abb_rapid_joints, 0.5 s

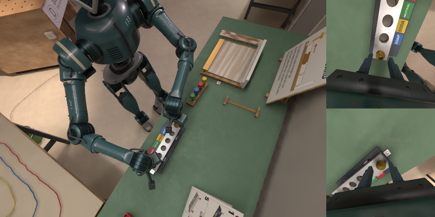R joints 59 40 -53 72 -116 96 37, 551 -313 909, -1 2 -100, -25 -97 -2, 44. L joints 75 -5 -82 60 -108 89 -16, 499 -79 920, 1 -1 -100, -98 -18 -1, 44. Torso joints 437. Base. Camera 695 -250 1663, -37 23 -90, 73 68 -13
T_ROB_R: MoveAbsJ [59.0,40.0,-53.4,71.6,-115.9,96.0,37.4], vmax, fine, tool0;
T_ROB_R: g_MoveTo 44.1;
T_ROB_L: MoveAbsJ [74.8,-4.9,-82.1,59.9,-107.9,89.5,-16.1], vmax, fine, tool0;
T_ROB_L: g_MoveTo 43.9;
Set_torso [436.6];
Set_base [0.0,0.0,0.0];

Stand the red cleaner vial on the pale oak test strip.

T_ROB_R: MoveAbsJ [63.4,41.5,-59.3,71.7,-111.3,95.4,-18.3], vmax, fine, tool0;
T_ROB_L: MoveAbsJ [72.5,14.2,-78.5,79.5,-107.6,85.0,-7.4], vmax, fine, tool0;
Set_torso [435.6];
Set_base [0.2,0.1,0.0];
